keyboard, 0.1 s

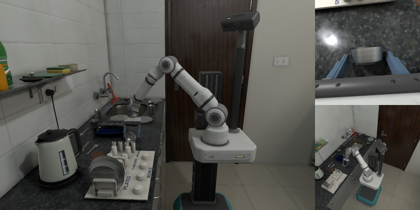R -176 551 1149, -4 78 -62, -100 0 7, 79. Base. Camera 1419, 0 29 96, 100 2 0

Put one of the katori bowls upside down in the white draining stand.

> r1 w1 k4
